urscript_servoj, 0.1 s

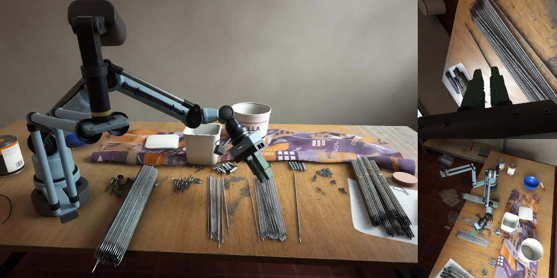R joints 32 49 120 -37 64 -30, 449 -415 95, 9 -69 -71, -9 71 -70, 14. Camera -148 -848 532, 60 69 -41, 75 -66 -1
servoj([0.5560, 0.8569, 2.0986, -0.6467, 1.1086, -0.5321])
rq_move(216)

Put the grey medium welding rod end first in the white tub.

servoj([0.5962, 1.0272, 2.0786, -0.6795, 1.0485, -0.5492])
